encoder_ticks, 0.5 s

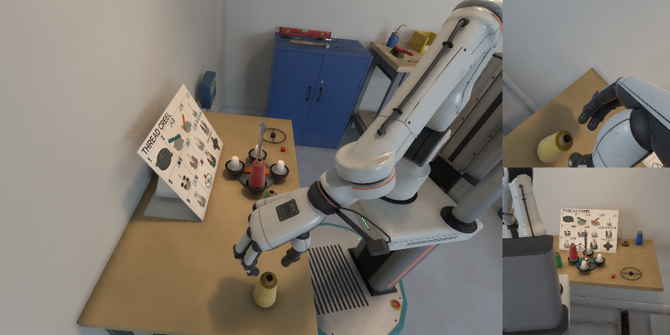R joints -32 1 133 -64 28 74, 505 210 148, 0 -2 -100, 100 -2 0, 52, tips 21 30 176, 34 103 178, 9 103 178, -14 57 94, -30 55 84. Torso joints 508. Base. Camera 634 458 666, -18 -72 -66, -98 18 8
1684,2064,3563,1325,2363,2889,52,21,30,176,34,103,178,9,103,178,-14,57,94,-30,55,84,508,0,0,2048

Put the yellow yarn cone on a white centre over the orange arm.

1674,2089,3564,1273,2353,2975,52,21,29,176,34,102,178,9,103,178,-14,57,94,-30,55,84,508,0,0,2048
